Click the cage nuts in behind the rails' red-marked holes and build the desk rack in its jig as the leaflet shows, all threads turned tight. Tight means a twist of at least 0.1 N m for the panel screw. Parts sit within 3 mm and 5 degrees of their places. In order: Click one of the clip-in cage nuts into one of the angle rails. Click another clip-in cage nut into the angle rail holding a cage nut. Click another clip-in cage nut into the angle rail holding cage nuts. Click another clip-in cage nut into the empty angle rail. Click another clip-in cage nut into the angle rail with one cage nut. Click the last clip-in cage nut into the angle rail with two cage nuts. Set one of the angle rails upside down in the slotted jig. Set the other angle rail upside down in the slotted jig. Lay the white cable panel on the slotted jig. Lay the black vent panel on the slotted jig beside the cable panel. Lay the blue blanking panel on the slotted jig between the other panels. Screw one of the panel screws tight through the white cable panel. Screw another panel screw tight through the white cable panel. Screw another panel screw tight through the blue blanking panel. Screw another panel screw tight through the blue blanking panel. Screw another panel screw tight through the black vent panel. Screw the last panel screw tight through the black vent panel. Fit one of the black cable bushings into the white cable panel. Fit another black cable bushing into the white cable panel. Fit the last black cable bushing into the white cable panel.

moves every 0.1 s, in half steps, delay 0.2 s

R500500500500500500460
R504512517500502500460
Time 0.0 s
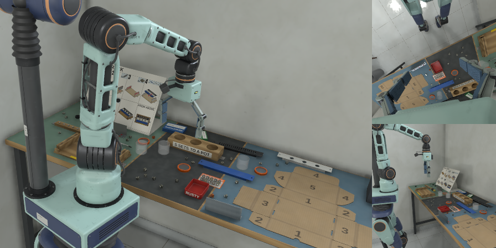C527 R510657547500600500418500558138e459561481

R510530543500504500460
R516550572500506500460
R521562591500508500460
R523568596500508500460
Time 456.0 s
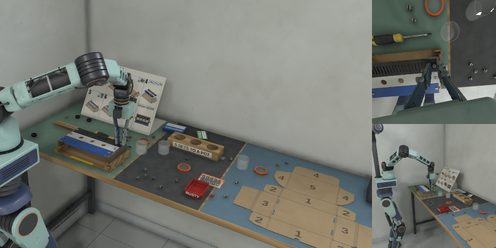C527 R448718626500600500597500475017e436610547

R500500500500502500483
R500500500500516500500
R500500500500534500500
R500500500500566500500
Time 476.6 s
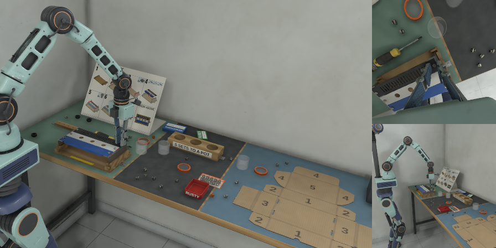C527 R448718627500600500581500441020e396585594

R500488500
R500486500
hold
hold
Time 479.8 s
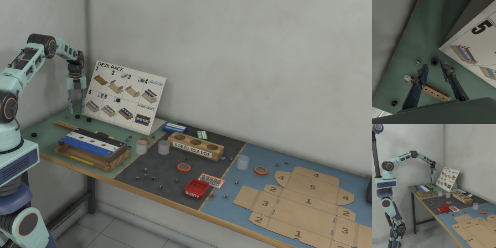C527 R377728712500600500591500542038e368622632

hold
hold
hold
hold
R503518503500500500494
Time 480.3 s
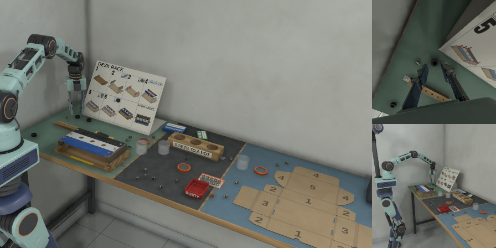C527 R377728712500600500591500542038e368622632

R504534506
R503530503
hold
hold
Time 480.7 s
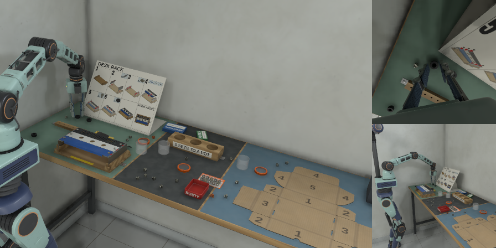C527 R378733713500600500591500542032e368626633

R500500500500500500468
hold
hold
hold
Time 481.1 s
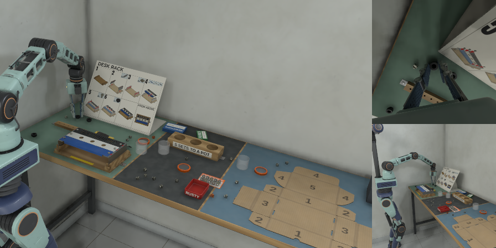C527 R378733713500600500591500542025e368626633

hold
hold
R500464500
R502428494
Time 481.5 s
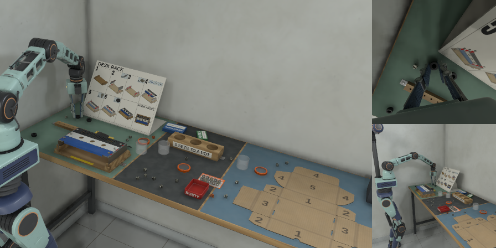C527 R378733713500600500591500542024e368627633

R510406470500502500500
R520416437
R530444408500502500500e519390439
R537476385
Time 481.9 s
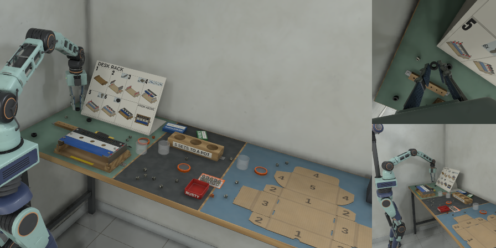C527 R379718708500600501591500541024e368616630

R538496377497502501500
R538500379
R531502400497502501500
R525502424
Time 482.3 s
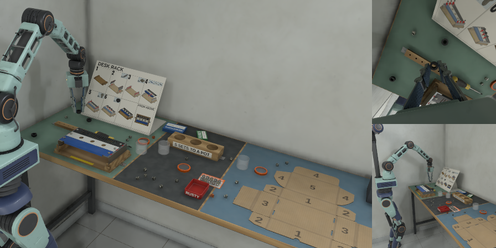C527 R387713685500600502592499540024e372594615

R520502437496502498500
R521500435
R527500414498502499500
R535500389499502502500
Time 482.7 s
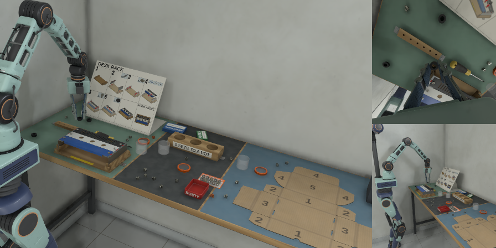C527 R392714668500600501592499539024e374585606

R539500380499504502500
R539500382
R531500400e517472449
R524500421498502499500
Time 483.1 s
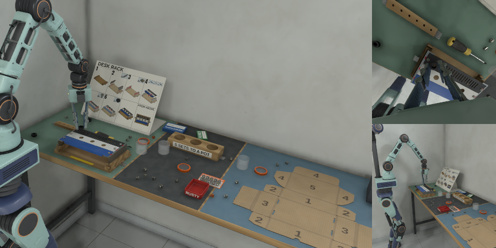C527 R400713645500600501593500537024e376577595

R513500458
R505500487
hold
hold
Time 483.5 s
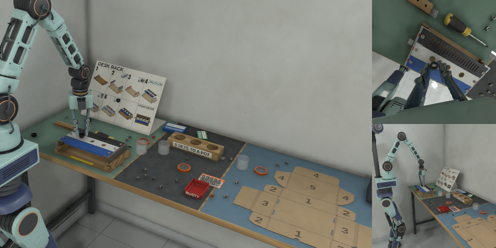C527 R404713631500600501593500536024e379572586

hold
hold
hold
R492508514
R486518524
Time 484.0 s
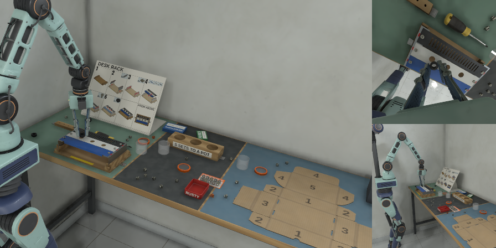C527 R405713631500600500593500536024e379572586

R488518519
R495512507
R502510501
R500510500
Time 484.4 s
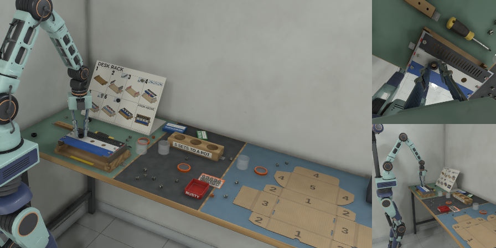C527 R402716634500600500593500536024e379574590

R500508500
hold
hold
R500512500
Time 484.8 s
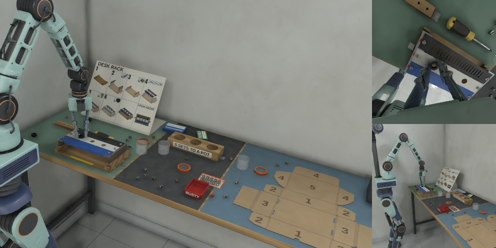C527 R403717634500600501593499536024e379575591

R500522500
R500528500
R500534500
hold
R498530499
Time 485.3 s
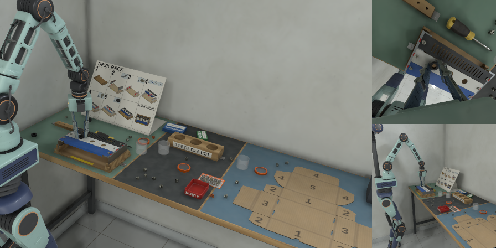C527 R403718634500600501594499535025e380575592

hold
hold
R500514500
R500500500
R498498499
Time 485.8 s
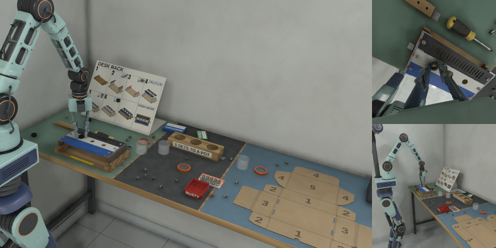C527 R403718634500600501593500536024e380576592

hold
hold
R500498500500500500516
hold
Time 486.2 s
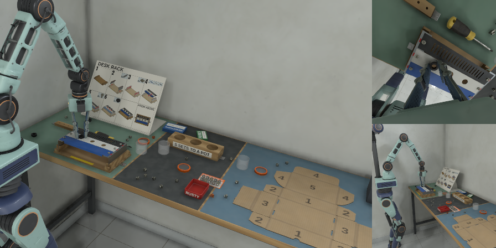C527 R403718634500600500593500536024e379575591

R500486500
R500476500
R500480500
R500494500
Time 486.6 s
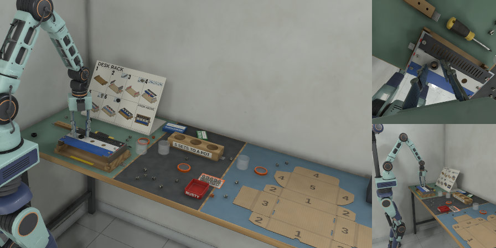C527 R403716634500600501593500536040e379575590

hold
hold
R472496510500498500497
R447492519
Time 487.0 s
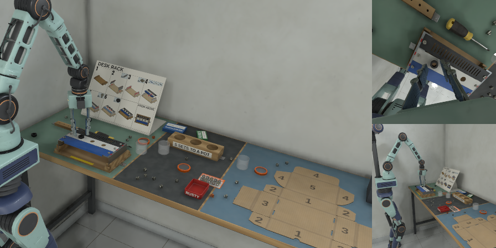C527 R402715634500600500593500536040e378573589

R442492519
R450496516
R444500520499498502500
R426502526
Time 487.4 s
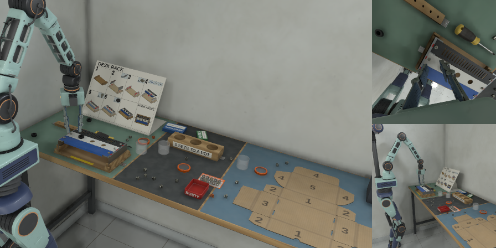C527 R393713638500600500593499537037e373572589

R416502530500498500500e471502512
R419500529
R436500523500498500500
R446500521
